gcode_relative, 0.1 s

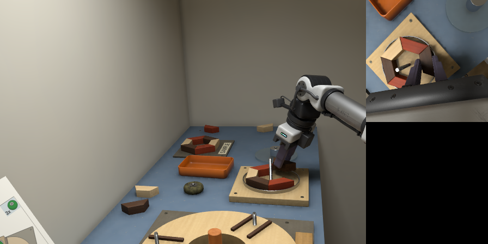R 564 155 60, 40 -8 -91, -17 -98 0, 25. Camera 163 1063 467, 60 -75 -27, -79 -60 -9

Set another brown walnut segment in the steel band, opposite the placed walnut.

G91 G1 X-0.3 Y1.1 Z-2.2 A0.0 B0.0 C0.0 S15.9
